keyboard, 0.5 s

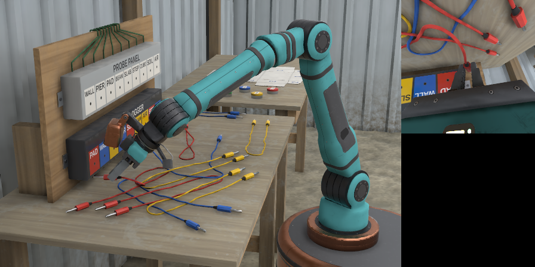R -242 569 1454, -70 72 2, -4 -1 -100, 15. Camera 637, 0 30 95, 100 1 0

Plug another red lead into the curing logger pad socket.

> a9 r4 w47 e9 j1 x8
